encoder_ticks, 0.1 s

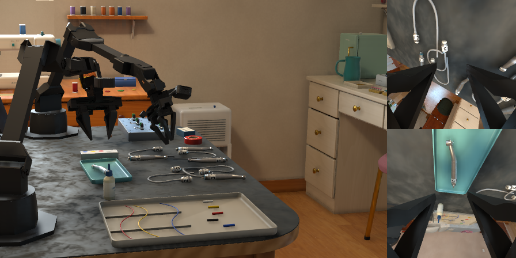R joints 73 38 60 -17 105 137, 250 -57 869, 16 -45 -88, 91 41 -5, 50. L joints 51 35 70 0 46 67, 445 -1 845, 31 -37 -87, -21 87 -45, 47. Camera 289 -1803 1258, 12 97 -21, 99 -12 1
2874,2481,2726,1852,3248,3602,50,2626,2443,2847,2046,2573,2814,47

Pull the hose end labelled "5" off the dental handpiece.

2873,2441,2736,1844,3274,3591,50,2598,2358,2923,2068,2577,2774,50
